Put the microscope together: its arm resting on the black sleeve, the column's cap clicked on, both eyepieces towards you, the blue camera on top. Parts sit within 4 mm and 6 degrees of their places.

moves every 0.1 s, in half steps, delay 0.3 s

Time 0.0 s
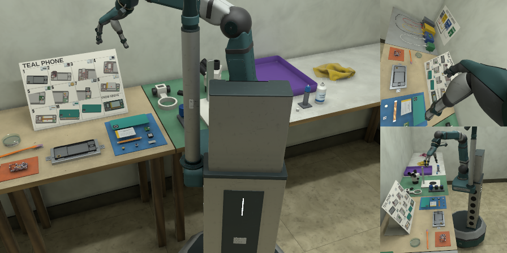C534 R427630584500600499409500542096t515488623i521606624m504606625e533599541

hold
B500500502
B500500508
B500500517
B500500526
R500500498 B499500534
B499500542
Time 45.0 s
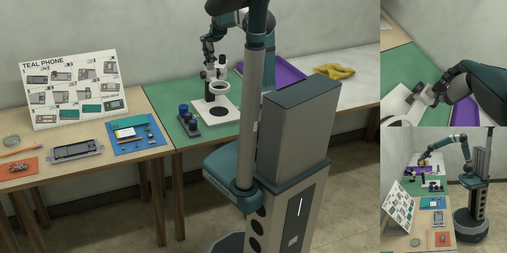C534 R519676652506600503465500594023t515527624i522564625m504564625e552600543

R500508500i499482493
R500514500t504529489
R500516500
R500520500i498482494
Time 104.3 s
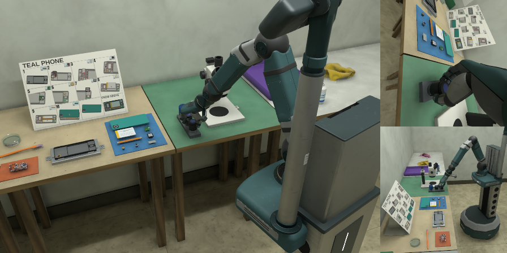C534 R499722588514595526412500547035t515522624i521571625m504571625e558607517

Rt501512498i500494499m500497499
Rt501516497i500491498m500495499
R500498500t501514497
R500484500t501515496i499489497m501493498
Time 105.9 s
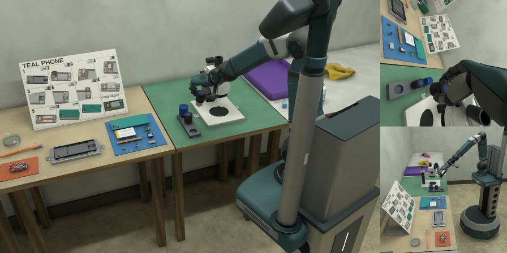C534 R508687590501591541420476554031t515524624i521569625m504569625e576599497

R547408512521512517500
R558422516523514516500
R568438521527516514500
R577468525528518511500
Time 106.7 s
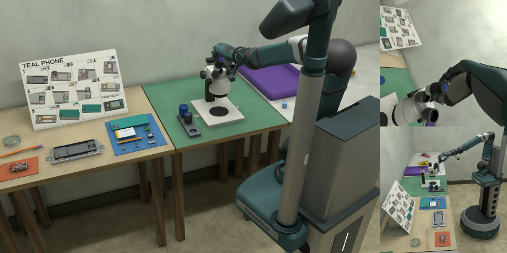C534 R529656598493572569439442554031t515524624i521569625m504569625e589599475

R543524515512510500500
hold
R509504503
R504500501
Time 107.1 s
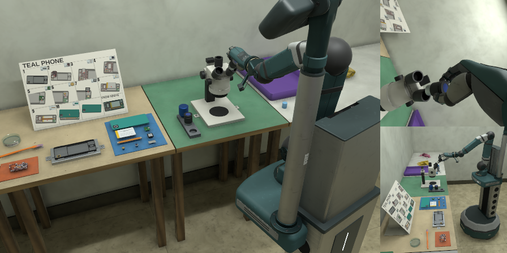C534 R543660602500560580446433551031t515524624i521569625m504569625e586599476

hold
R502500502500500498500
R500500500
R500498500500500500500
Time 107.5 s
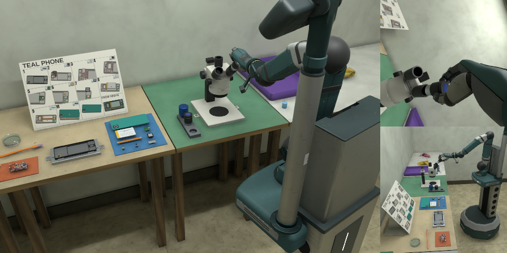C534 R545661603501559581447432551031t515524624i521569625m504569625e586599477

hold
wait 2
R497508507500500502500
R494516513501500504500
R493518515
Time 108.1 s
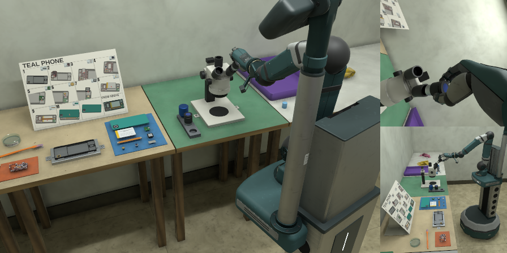C534 R545661603501559581447432551031t515524624i521569625m504569625e586599477

R494514515502500502500
R496514513
R494516515
R494514515
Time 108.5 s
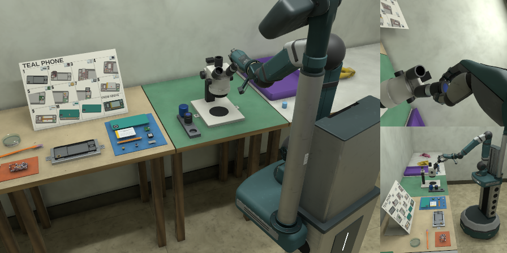C534 R544663606500559581448431551031t515524624i521569625m504569625e584598481

R496514513
R497508507
hold
hold
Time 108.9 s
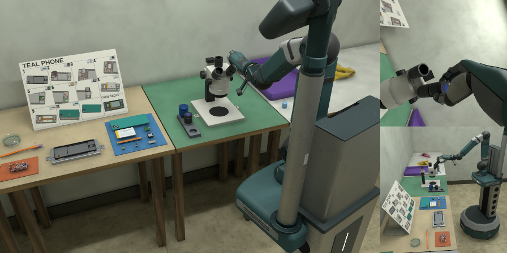C534 R543666609500559581448431550031t515524624i521569625m504569625e582598487

hold
Rt500511498i500493499m500496499
R500498500t500504500i500498500m500498500
R502498498t500499500i500501500m500501500
R501494496t500497500i500503500m500503500
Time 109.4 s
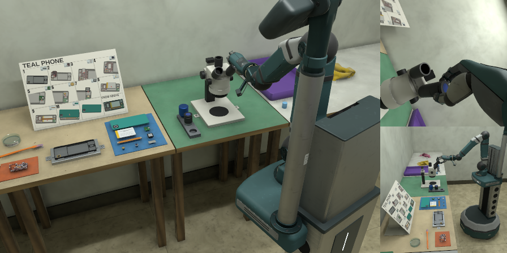C534 R543667609500558581448430550031t515524624i521569625m504569625e582598489

R506486485t500496500i500505500m500505500
R504476475498498498500t500491500i500509500m500510500
R483470462490494500500t500493500m500508500
R454472459482488499500t500496500m500504500
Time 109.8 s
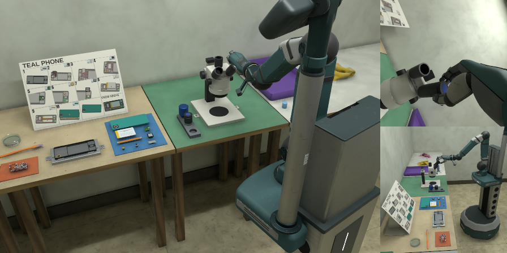C534 R543666609500558581448430550036t515521624i521572626m504571625e582598488

R429488464475482496500
R412506472471480495500
R408530483468480491500
R411552491467482487500
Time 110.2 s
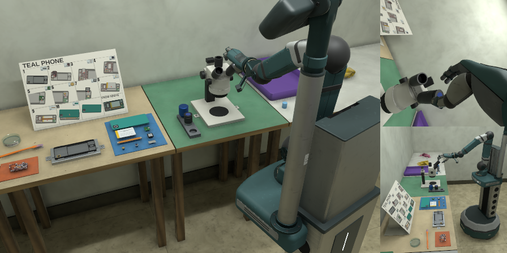C534 R538661601496565576445435553051t515514624i521580626m504580626e586599478

R419574500469482483500
R426586505472484480500
R431592510474486478500
R435594511474486478500
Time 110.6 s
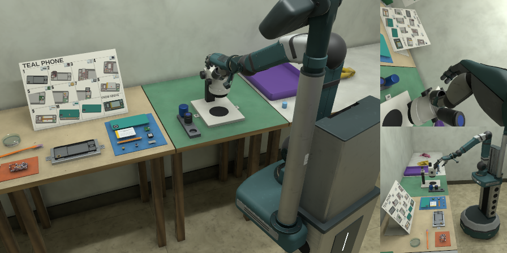C534 R520669597493581559433452557052t515513624i521580626m504580626e585598482

R437596513476486478500
R439596510478486477500
R441592512478486479500
R445584511481488481500
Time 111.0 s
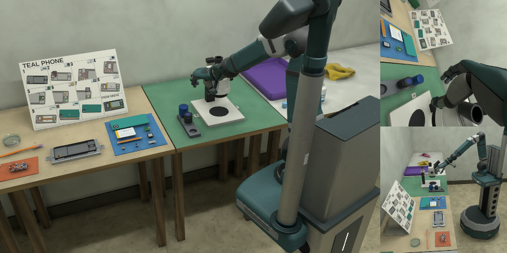C534 R508688599502591542422475557052t515513624i521580626m504580626e575599499

R459562507485490484500
R472542503490494490500
R486518500
R494506499
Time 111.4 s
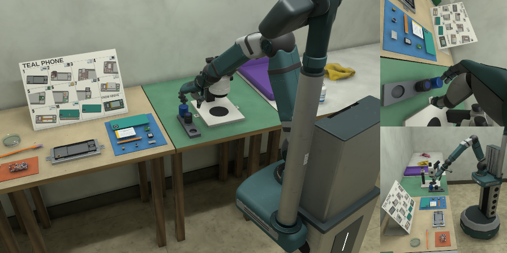C534 R497707602513595529414496551052t515513624i521580626m504580626e562605516

hold
R500500498500500500500
hold
hold
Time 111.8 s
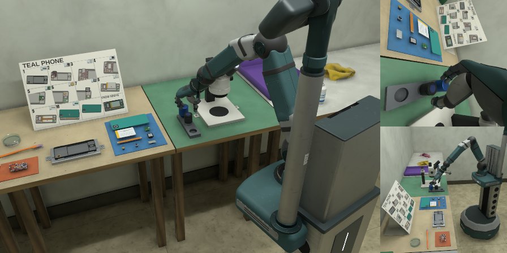C534 R494711602515595526413500550052t515513624i521580626m504580626e557608520

hold
R498514500t500504500i500498500m500499500
R496528501t501510499i500494499m500497499
R496540501t500505500i500498500m500498500
R498542500t500509499i500494499m500496499
R500538498t500496500i500501500m500499500
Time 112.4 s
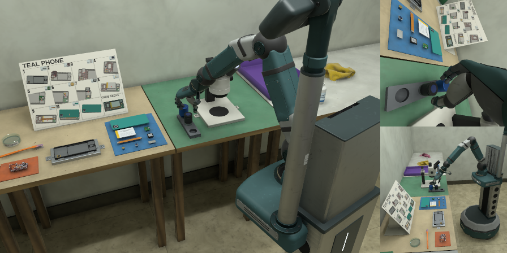C534 R494713602515595526413500550049t515516624i521579626m504579626e557608521

R500530498
R500516500
R500506500
Rm500501500
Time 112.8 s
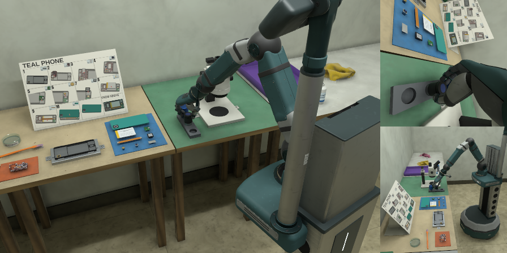C534 R494721601515595526413500550040t515520624i521575625m504576625e554611524

hold
Rt500505500i500496500m500495500
Rm500495500
Ri500496500m500495500
Rt500504500i500496500m500495500
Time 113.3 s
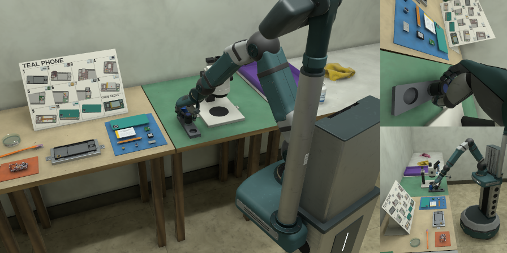C534 R494722601515595526413500550045t515517624i521577625m504577625e553612525

Ri500496500
Rt499500500i500496500m500501500
Ri500501500m500499500
Rt500506499i500498499m500497499
Rt501512498i499495499m500495499
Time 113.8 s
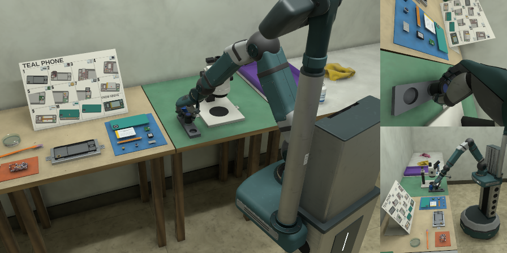C534 R494722601515595526413500550034t516522624i521571625m504570625e553612525

Ri499494499m500496499
R500498500i500494499
R500484500i500493499m500495499
R500466500
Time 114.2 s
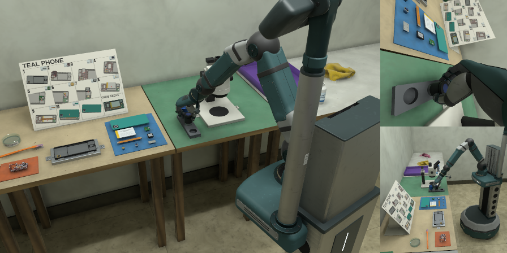C534 R494722601515595526413500550032t515523624i521570625m504570625e553612525

R505450493502500502500
R510440486507500505500t501511498
R518426475512500512500t501513497i499493498m500495498
R526414465517502515500t501515497i499492498m500494498
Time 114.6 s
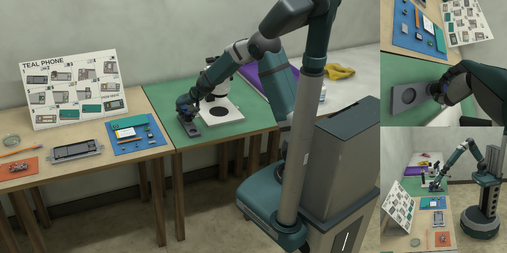C534 R494719601515595526413500550031t515523624i521569625m504569626e554611524

R531406458519502519500i500491498
R533406456519502519500
R531406456519502519500
R531406458519502519500
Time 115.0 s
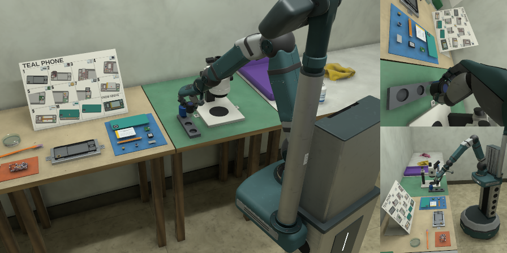C534 R497704597508594534414490550031t515523624i521569625m504569625e563604513

R536404461521502519500
R541406467523502518500
R552416481527504516500
R559430498531508513500
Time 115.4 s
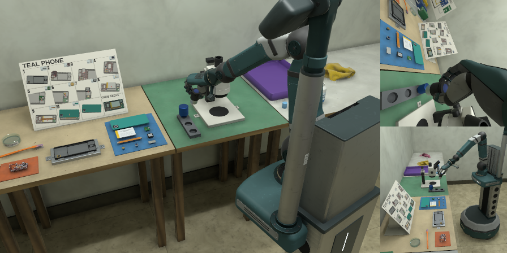C534 R503684588496588547417470548031t515523624i522569625m504569625e577598494

R566448519532512509500
R569466535533514504500
R567484547533516500500
R562494552528516499500
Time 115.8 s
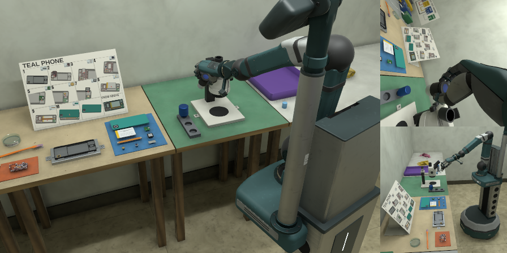C534 R512666585488576564424452543031t515523624i522568625m504569625e590599478

R548500544522514498500
R536502530516510497500
R521502517
hold
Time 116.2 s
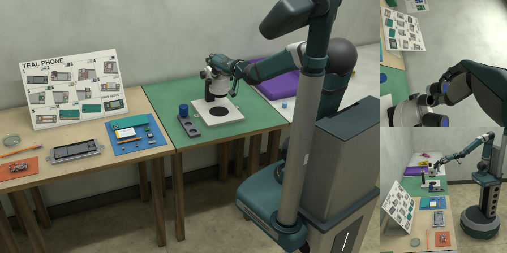C534 R525661593493560580429441538031t515523624i522568625m504569625e589599476

hold
hold
hold
hold
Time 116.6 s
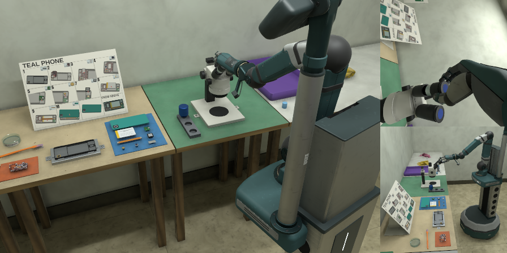C534 R530661597497555584430439537031t515523624i522568625m504569625e587599478

hold
R495506509498500500500
R493512515496500503500
R493516517
R494514515
R496514513
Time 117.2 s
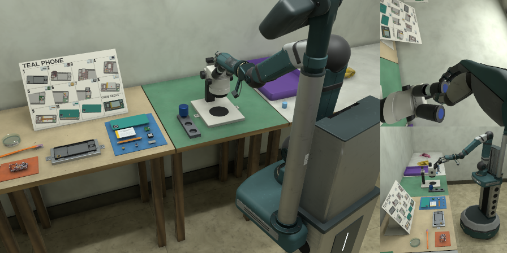C534 R530662599498555583430439538031t515523624i522568625m504569625e587599479

R494514515500500500500
R494514515
R496514513
R497508509
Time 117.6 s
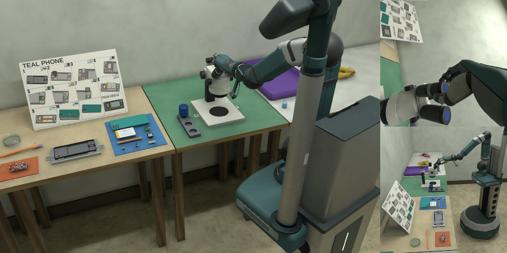C534 R528665602497556583431439539031t515523624i522568625m504569625e584598484

R498502502500500502500
R500500500
hold
Rt500512498i499494499m501496499
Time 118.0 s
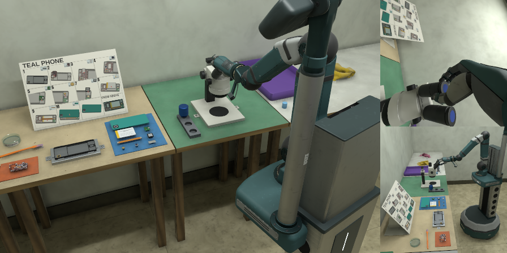C534 R528667604498556583431439539031t516523624i522568625m504569625e582598489

Rt500504499i500498499m500499499
R500498500t500499500i500501500m500501500
Rt500497500i500503500m500503500
R501496496t500495500i500505500m500505500
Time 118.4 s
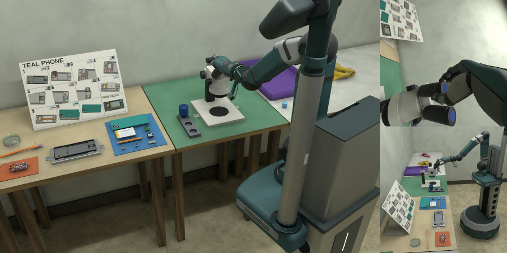C534 R528667604497556583431439539031t515523625i521569625m504569625e582598489

R506488487t500489500i500512500m500511500
R506476475498500500500i500510500
R496470462490496504500t500495500
R480472455481494507500t500500499
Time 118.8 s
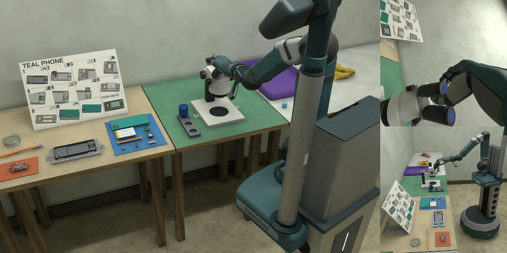C534 R528666603497556583431439539040t515518625i522573625m504574625e582598488

R465488461473492509500t500501500
R453506476467492510500
R447530497465496508500
R444546514464498504500
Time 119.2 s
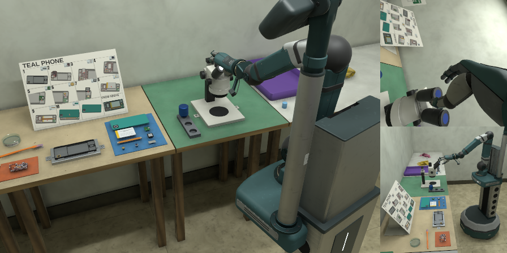C534 R526661595493563578432440542055t515512624i522581625m504581625e587599478

R446558526464500502500
R447564533464502500500
R448570539463504498500
R449572543465506498500
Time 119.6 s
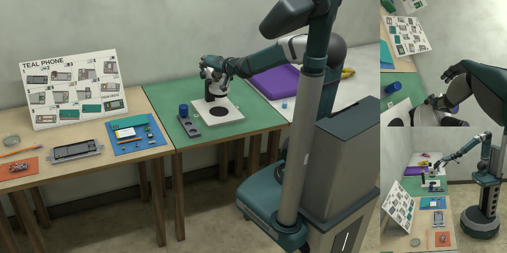C534 R515669595488580559433449554055t515512625i522581625m504582625e586598483

R449574545465508498500
R449576545465508496500
R449576547467510496500
R449576547467510496500
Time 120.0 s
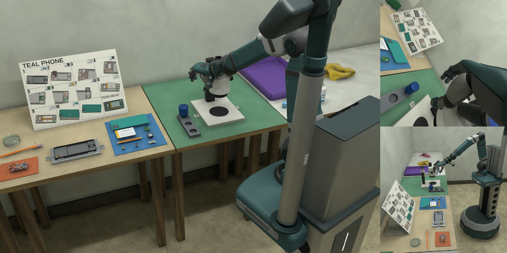C534 R505684602491592537435466568055t515512625i522581625m504582625e575599500

R453572545469510495500
R456564540473510495500
R467548530479508495500
R479532518487506498500
